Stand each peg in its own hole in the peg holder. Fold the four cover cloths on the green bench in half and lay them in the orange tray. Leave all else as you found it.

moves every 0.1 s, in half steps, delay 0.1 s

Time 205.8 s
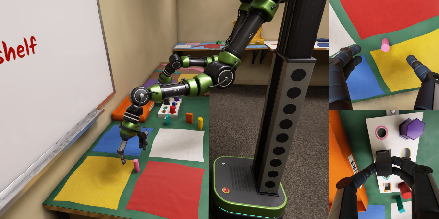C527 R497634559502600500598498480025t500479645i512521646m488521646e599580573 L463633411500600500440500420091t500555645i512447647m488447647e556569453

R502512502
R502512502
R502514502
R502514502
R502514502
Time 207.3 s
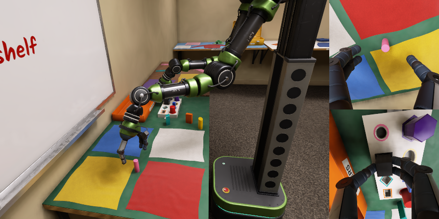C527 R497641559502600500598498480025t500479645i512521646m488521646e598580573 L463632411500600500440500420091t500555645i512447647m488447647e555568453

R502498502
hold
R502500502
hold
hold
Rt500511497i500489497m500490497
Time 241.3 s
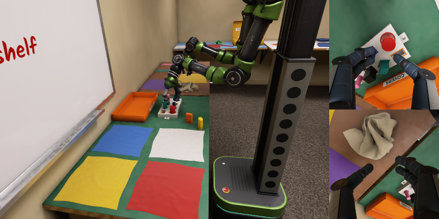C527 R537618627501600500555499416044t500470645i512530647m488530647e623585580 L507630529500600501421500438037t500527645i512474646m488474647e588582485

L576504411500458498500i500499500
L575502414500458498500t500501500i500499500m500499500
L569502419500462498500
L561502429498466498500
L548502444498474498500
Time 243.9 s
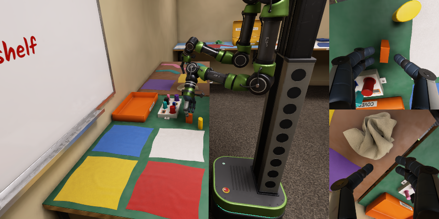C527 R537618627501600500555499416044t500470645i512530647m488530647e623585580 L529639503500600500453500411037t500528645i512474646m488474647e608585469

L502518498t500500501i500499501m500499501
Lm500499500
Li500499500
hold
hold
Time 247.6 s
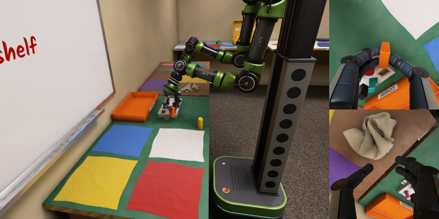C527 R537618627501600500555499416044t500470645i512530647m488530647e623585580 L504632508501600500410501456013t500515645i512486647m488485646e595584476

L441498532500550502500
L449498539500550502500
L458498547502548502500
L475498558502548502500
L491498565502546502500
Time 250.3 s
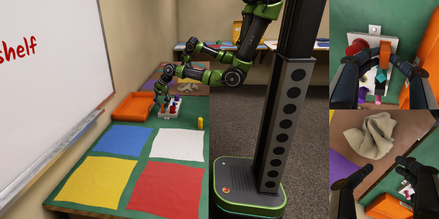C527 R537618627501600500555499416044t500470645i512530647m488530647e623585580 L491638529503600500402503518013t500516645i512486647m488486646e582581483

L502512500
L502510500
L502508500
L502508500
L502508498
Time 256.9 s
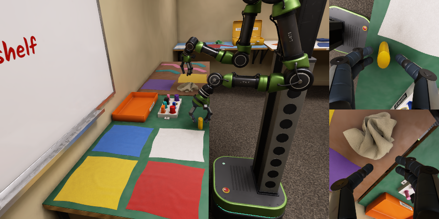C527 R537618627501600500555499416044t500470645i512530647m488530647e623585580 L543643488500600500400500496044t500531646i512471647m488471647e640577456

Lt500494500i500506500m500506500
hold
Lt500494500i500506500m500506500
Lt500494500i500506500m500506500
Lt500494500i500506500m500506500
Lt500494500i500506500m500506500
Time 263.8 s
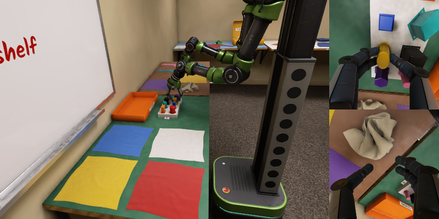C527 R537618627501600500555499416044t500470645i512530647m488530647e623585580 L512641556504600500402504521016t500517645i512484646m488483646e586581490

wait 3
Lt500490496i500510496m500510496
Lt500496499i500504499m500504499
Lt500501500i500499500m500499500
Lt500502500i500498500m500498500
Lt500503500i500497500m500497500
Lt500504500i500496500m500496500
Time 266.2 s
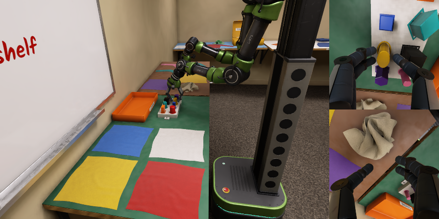C527 R537618627501600500555499416044t500470645i512530647m488530647e623585580 L512640556504600500402504521032t500526646i512477647m488476647e587581490

R502492489500498502500t500499501 L505448493t500500499i500499500m500499500
R505490475500492502500 L509448484t500501500
R506490456500486502500t500498500i500501500m500501500 L515450475500498500500t500502500i500497500m500498500
R509488431500478500500t500499500 L525454460t500502500
R511486412500474500500t500498500i500502500m500502500 L531458451500498502500t500503500i500497500m500497500
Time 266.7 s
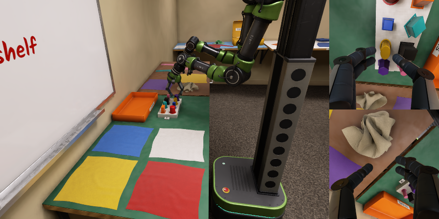C527 R537616624500600500558500418045t500468646i512530647m488530647e625585579 L513630554504600500402504521033t500526645i512476647m488475647e588581488

R511484400500468500500t500499500 L537462442500498502500
R511484394500468500500t500498500i500502500m500502500 L539464439498496502500t500503500i500497500m500496500
R511484392500466500500t500499500 L539466439
R511486392500466500500t500499500i500502500m500502500 L539466439498496502500t500503500i500496500m500497500
R511486392500466500500t500499500 L539466439
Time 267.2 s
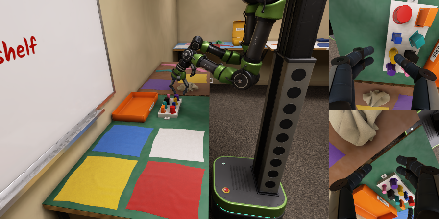C527 R539614605500600501573500432049t500466646i512532647m488532647e633585577 L519622543502600500402502518041t500530645i512472647m488471647e595584480

R511486392498466500500t500498500i500502500 L538466437t500504500i500497500m500497500
R513486391498466500500m500501500 L539466439500498500500t500503500i500498500
R513486391498466500500t500498500i500502500m500502500 L539466439500496500500t500504500i500497500m500496500
R513486391498466500500 L539464439
R511484392498466498500 L539466439498496502500t500503500i500497500m500497500
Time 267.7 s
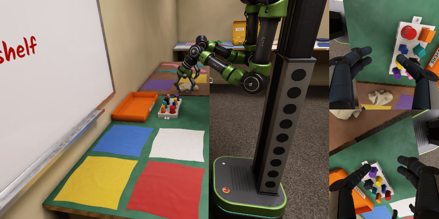C527 R541611582500600501588501452053t500464646i512534647m488534647e638584579 L527616531502600500401501517049t500534645i512468647m488468647e604585471

R511486400498468498500t500499500m500501500 L536468444
R509488411498472498500 L533472451i500498500m500498500
R507490433498478500500 L525478462
R505492454498486500500 L519484474
R505496475 L511492485500498500500
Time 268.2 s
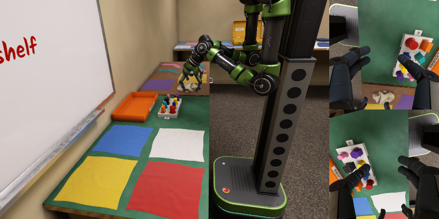C527 R543608563500600501596500472055t500463646i512535647m488535647e636584581 L534609520500600500401500515055t500537645i512465647m488465647e612584465

hold
R503500495500498500500
hold
hold
hold
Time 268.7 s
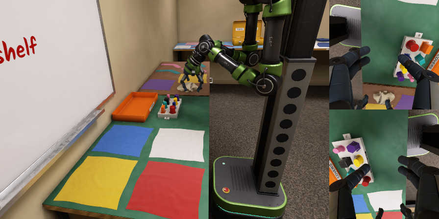C527 R543608559500600500597500475055t500463646i512535647m488535647e636584581 L535608518500600500401500514055t500537645i512465647m488464647e613584463

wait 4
B500502500
B501509500
B503520499
B504532499
B505542499
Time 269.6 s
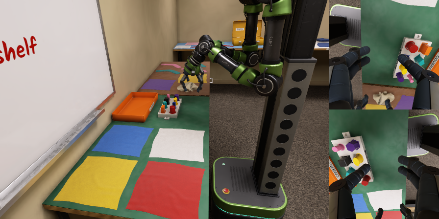C527 R542608557500600500597500475055t500463646i512535647m488535647e635584578 L534608516500600499401500514055t500537645i512465647m488464647e612584460

B506550499
B508557498
B509562498
B509566498
B509569498
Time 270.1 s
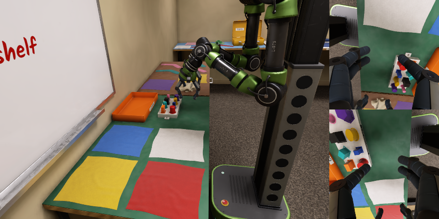C527 R534608532500600500597500475055t500463646i512535647m488535647e626584553 L525608490500600500401500515055t500537645i512465647m488464647e603584435

B509570498
R501498496 B509568498
B508564498
B507559499
B507552499
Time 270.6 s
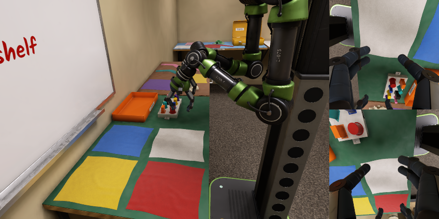C527 R522608499500600501597500474055t500463646i512535647m488535647e615584520 L514608458501600500401501515055t500537645i512465647m488464647e591584403

B506544499
B505535499
B503524499
B502513499
hold
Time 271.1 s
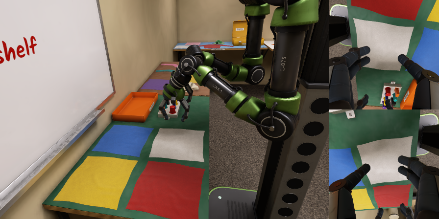C527 R515608479500600501597500474055t500463646i512535647m488535647e608584500 L506609438501600500401501516055t500537645i512465647m488464647e584584383

hold
hold
hold
hold
hold
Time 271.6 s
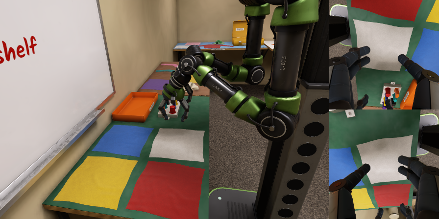C527 R515608479500600500597500474055t500463646i512535647m488535647e608584499 L507608438500600500401500516055t500537645i512465647m488464647e584584382

hold
hold
hold
hold
R502506500e500508500 L502506500e500508500
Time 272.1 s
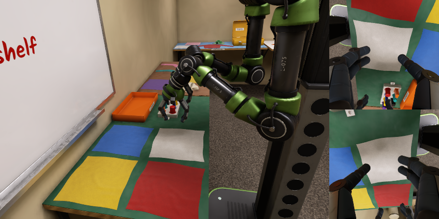C527 R515608479500600500597500474055t500463646i512535647m488535647e608584499 L506608438500600500401500516055t500537645i512465647m488464647e584584382

R502520500e500522500 L502520500e500522500
R502538500e500538500 L502538500e500538500
R502554500e502548502 L502554500e502548498
R502564500e504552501 L502564500e503552497
R502562500e504554501 L502562500e503554497
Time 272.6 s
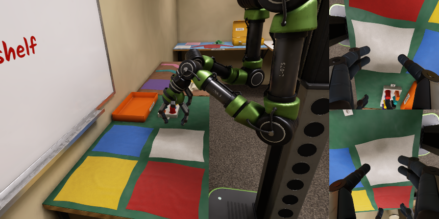C527 R515613479500600500597500474055t500463646i512535647m488535647e608589499 L506614438500600500401500516055t500537645i512465647m488464647e584589382

R502558500e502554500 L502558500e502554498
R502552500e500554500 L502552500e500554500
R502552500e500554500 L502554500e500554500
R502554500e500554500 L502554500e500554500
R502552500e500554500 L502554500e500554500
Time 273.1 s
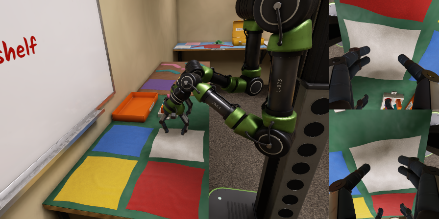C527 R515627479500600500597500474055t500463646i512535647m488535647e609603499 L506627438500600500401500516055t500537645i512465647m488464647e584602381

R502550500e500554500 L502550500e500554500
R502548500e498554500 L502548500e500554500
R502540500e496554499 L502540500e497554503
R502528500e496542499 L502528500e497542503
L502512500
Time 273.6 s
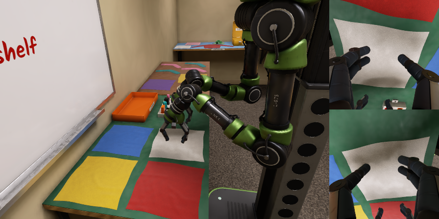C527 R515636479500600500597500474055t500463646i512535647m488535647e608611499 L506637438500600500401500516055t500537645i512465647m488464647e584611382

hold
hold
hold
R502506498i500501500m500501500 L503506497
R501512496t500499500 L503512495t500501500i500499500m500499500
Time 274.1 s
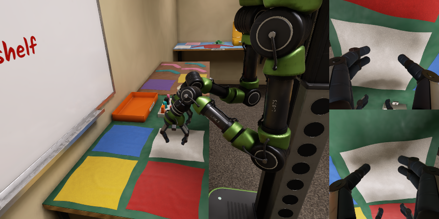C527 R515638479500600500597500474055t500463646i512535647m488535647e608614499 L506638438500600500401500516055t500537645i512465647m488464647e584614382

R503522493500498500500 L505524493
R502532491i500501500m500501500 L506532489500502500500
R502538491500496500500t500499500 L508540488t500501500i500499500
R502540491i500501500 L508540488
R501536494 L506536490500502502500
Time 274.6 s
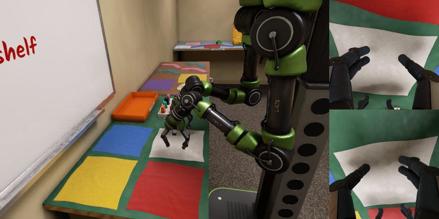C527 R515644477500600500597500475057t500462645i512536647m488536647e609614500 L507644436501600500401501516057t500538645i512464647m488464647e586614380

R501530496 L505532493
R502524498 L502526498
R502520498 L502520500
R502516500 L502514500
R502512500 L502510500
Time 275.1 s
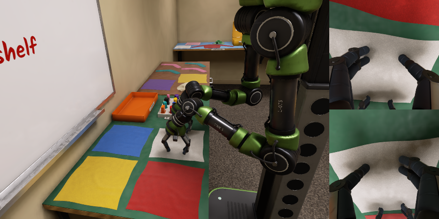C527 R515649477500600500597500476057t500462645i512536647m488536647e611614500 L507650435500600500401500517057t500538645i512464647m488464647e589613378

hold
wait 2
L502500500
R502500500 L502502500
R502504500 L502504500
R502506500 L502506500
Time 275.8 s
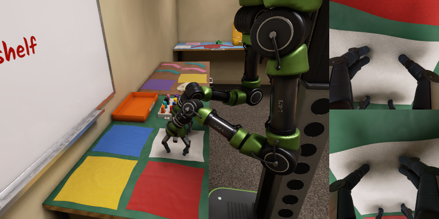C527 R515651477500600500597500476057t500462645i512536647m488536647e611614501 L507651435500600500402500517057t500538645i512464647m488464647e589613377

R502508500 L502506500
R502506500 L502508500
R502508500
R502508500 L502506500
L502504500
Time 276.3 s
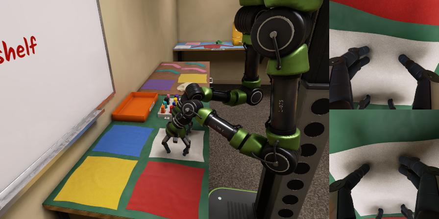C527 R515652477500600500597500476057t500462645i512536646m488536646e611614501 L507652435500600500402500517057t500538645i512464646m488464646e589613378

R500506500t500505500i500497500m500497500 Lt500495500i500503500m500503500
Rt500509498i500493499m500493499 Lt500491499i500507500m500507500
Rt500513498i500490499m500490499 Lt500488498i500509499m500509499
R502504500t500514497i500488498m500488498 L500506500t500487497i500511498m500511498
Rt500512497i500487498m500486498 Lt500503501i500501500m500502500
R498504500t500508499i500490499m500489499 L498504500t500503502i500499501m500500501
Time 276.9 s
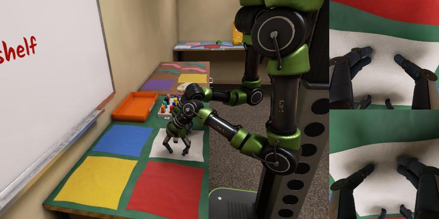C527 R515652477501600500597499476040t500474643i512530645m488531646e611614501 L508652435500600500402500517040t500527644i512471646m488467646e589613377

Rt500491503i500504502m500503502 Lt500506502m500503501
R500500500500500500500m500506502 L500500500500500500500m500504501
Ri500508502m500507503 Lt500504501i500498501m500505501
Rt500494501i500507501m500507502
Rt500495501i500506501 L500502500i500499500m500505500
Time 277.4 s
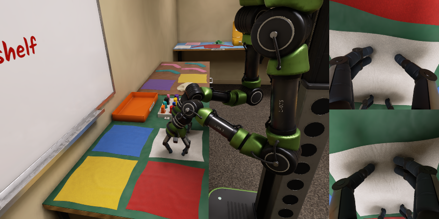C527 R515652477500600500597500476038t500472645i512527646m488528646e611614501 L508652435501600500402501517045t500530645i512470647m488467647e589613378

Rt500496501i500505501m500507502 Lt500502501m500506500
Rt500496501 Lt500502500
Lm500506499
Rm500507501
Rt500499500i500501500m500506501 Lt500501500i500501500m500507499
R504506499 L500506500t500497500i500502500m500503500
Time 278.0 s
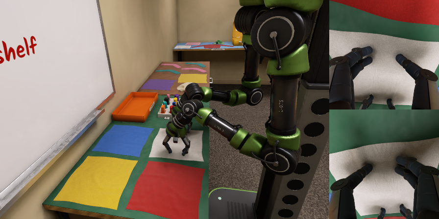C527 R515652477500600500597500476045t500468646i512531647m488529647e611614501 L508652435501600500402501517045t500532646i512469647m488471647e589613377

R504508499 Lt500494499i500505499m500503499
Ri500500501 Lm500501499
Rt500500501i500500501 L500508500t500496500
Rm500507501 Lt500499500i500504500m500499500
Rt500501500i500499500 Li500503500
Lm500499501
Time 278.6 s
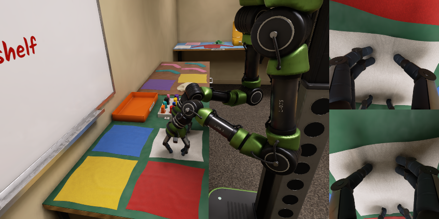C527 R515652477500600500597500476046t500468646i512531647m488531647e611614501 L508652435500600500402500517039t500528645i512470646m488475646e589613377

hold
Rm500504500 Lt500501500
Rt500502500i500499500 L502508500m500499500
Rm500502500 Li500502500
Rt500507498i500494499m500494499 Lt500498500i500505500m500501500
R502510500t500515496i500488498m500487498 Lt500494499i500507499m500503499
Rt500523493i500482496m500482496 Lt500490498i500510499m500506499
Ri500483496m500482496
R497506503t500512496i500483496m500485496 L498508500t500488496i500514497m500509498
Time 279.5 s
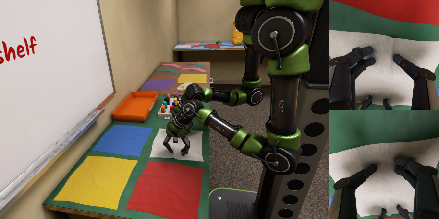C527 R516652476501600500597499476019t500485641i512523645m488520644e611614501 L508652435500600500402500517030t500522644i512472646m488478645e589613377

R498500500500500500500t500487506i500505503m500507503 L498500500500500500500t500491497i500515497m500508498
Ri500511504m500511504 Lt500493498m500507499
Ri500514505 Lt500495499i500510499m500506499
Rt500490502i500512503m500508502 Lt500495500i500506500m500505500
Rt500491501i500510502 Lt500495500i500505500m500505499
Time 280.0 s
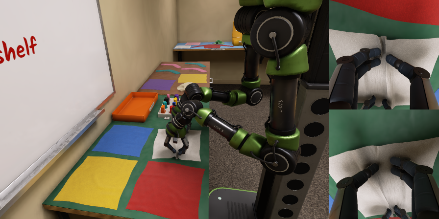C527 R515652476501600500597499476024t500480644i512521646m488521646e611614501 L508652435501600500401501517007t500511640i512486643m488487643e589613377

Rt500492501m500504501 Li500504500
Rt500494501i500509502m500504501 Lt500500502i500501501m500501501
Rt500498501i500503501m500500501 Lt500503502i500499501
R504506499t500503501i500496501m500496501 L502502500t500505503i500497502m500497502
R504508499t500504500i500495500m500495500 Lt500508503i500494502m500494502
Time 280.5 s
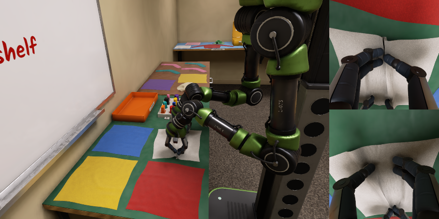C527 R515652476501600500597499476034t500473645i512525647m488524647e611614501 L508652435501600500402501517000t500508642i512490644m488491644e589613377

Rt500505500 Lt500510503i500492502m500491502
Rt500506499i500496499 Lt500509502i500492502m500491502
Rt500509498i500492498m500492498 Lt500509502i500492502m500492502
R502508502t500518493i500485495m500485495 L500504500t500508502i500493502m500493502
Rt500521491i500483494m500481493 L500508500m500493502
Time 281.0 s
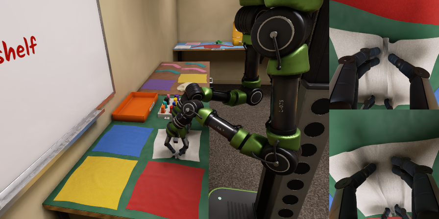C527 R515652476501600500597500476027t500477645i512520646m488522647e611614501 L508652435500600500402500517016t500517645i512484646m488484646e589613377

Rt500516493m500482494 Lt500502501i500498501m500498501
R500502500t500507498i500493498m500491498 Lt500498500i500501500m500501500
R500502500t500501502i500498501m500497501 Lt500492497i500506498m500506498
R500506500t500498503i500500502m500500502 Lt500488495i500510497m500510497
R500508500t500496503i500501502m500501502
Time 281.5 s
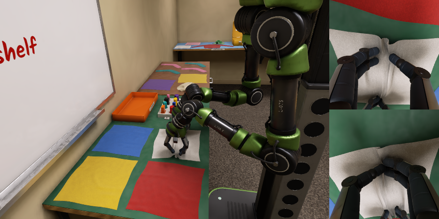C527 R515653476501600500597499476000t500494639i512506643m488506642e611614501 L508652435500600500402500517017t500517644i512483646m488483646e589613377

R500512500t500495503i500502502m500502502 Lt500495498
R500510500t500495503i500503503m500503503 Lt500500501i500502500m500503500
R500508500t500494503i500504503m500504503 L498506500t500503502i500499501m500501501
Lt500504503i500497502m500499502
Rt500494503 L498508500t500504503i500497502
R500508500t500495502i500503502 Lt500502501
Rt500503500i500498500m500498500 Lt500494498i500504499m500506499
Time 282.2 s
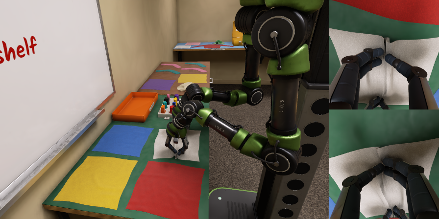C527 R516652476501600500597499476000t500492642i512506644m488506644e611614501 L508652435501600500402500517003t500510643i512490644m488489645e589613377

Rt500511495i500491497m500491497 Lt500485492i500511495m500513495
Rt500518490i500485493m500485493 L500508500t500481489i500515493m500518493
Rt500518490i500485493 L498506500i500514494
R498506500m500486493 Lt500486493
L498506498
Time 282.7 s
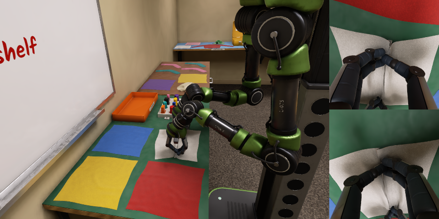C527 R516653476501600500597499476000t500496641i512504644m488504643e612614501 L508653435501600500402501517000t500504640i512494643m488496643e589613377

Lt500486493
Li500515493m500512494
Lt500486492m500513494
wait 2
R498504500 L500506500
R498502500 L500504500
R498496500 L500498500
R498490500i500486493 L500492498
R500484500i500486493m500485493 L500486498
R502480500 L500482500t500487493i500513494m500512494
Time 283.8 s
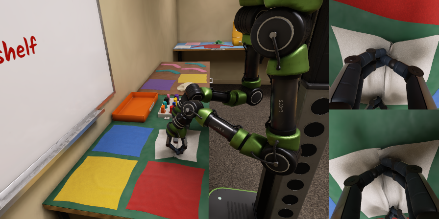C527 R515652476501600500597499476000t500496641i512502643m488504643e611614501 L508652435501600500402501517000t500501640i512496643m488497643e589613377

R502480500 L500480500
R502478500 L502480500
R502478500 L502480500t500486492i500513494m500512494
R502480500 L502480500
R502480500i500488494 L500480500
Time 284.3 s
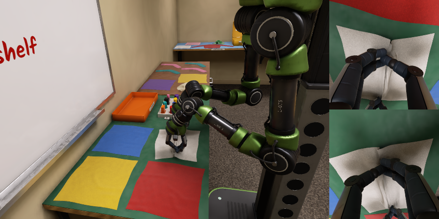C527 R515648476501600500597499476000t500497640i512501643m488503644e610614500 L508649435501600500401501517000t500501640i512497643m488498643e589613378

R502482500500500502500 L502482500m500513494
R500484500 L502486500t500485492
R500488500t500515491 L502490500i500513493
Li500514493m500513493
Rm500485492 Lt500485491
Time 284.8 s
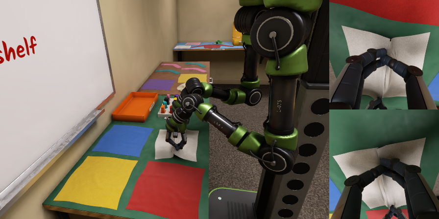C527 R515645476500600500597500476000t500497640i512501643m488503644e610614500 L508645435501600500402501517000t500501640i512497644m488498644e588613378

Lm500514493
L502498500
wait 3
R502496502 L502496500
R502490502 L500490500
R502480502 L500480500
R502470500 L500470500
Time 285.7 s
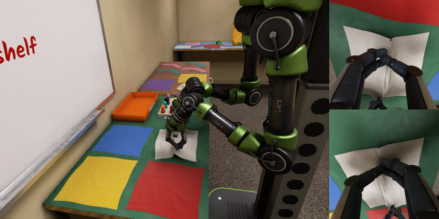C527 R515644476500600500597500476000t500497640i512501643m488503644e609614500 L508644435501600500402501517000t500501641i512497644m488498644e588614379

R502462500 L500462500
R502456500 L500456498t500484491i500514493
R502452500 L500452498
R502452502 L500450498
R502450502 L500450500500500502500i500515492m500514492
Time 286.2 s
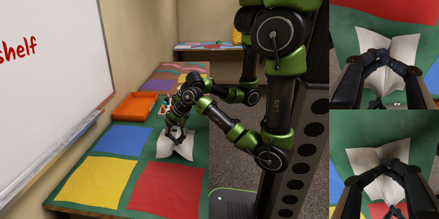C527 R515636476500600500597500476000t500497640i512501643m488503644e607614499 L507637435501600500402501517000t500501641i512497644m488498644e585614381

R502450502 L500450500t500484490
R502450500 L498452500
R500452500 L496452499
R492454502 L492454500
R486456503 L486456503t500485491
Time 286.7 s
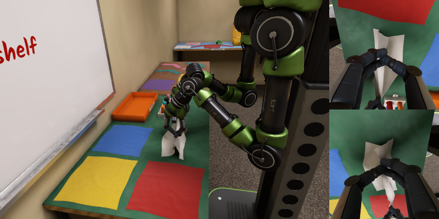C527 R515626477500600500597500476000t500497640i512501643m488503644e602615497 L507627435500600500402500517000t500500640i512498644m488498644e581615384

R480460504 L480458504
R486472503 L484470503
R492484502
hold
Li500514493
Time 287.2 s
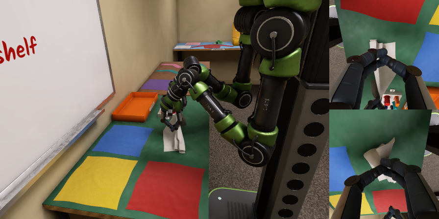C527 R512620477500600500597500476000t500497640i512501643m488503644e595615495 L503620436500600500402500517000t500500640i512498644m488498644e575615389

Lt500491495i500509496m500509496
Lt500497498i500504498m500504498
Lt500503501i500500501m500499500
Lt500507503i500496502m500496502
hold
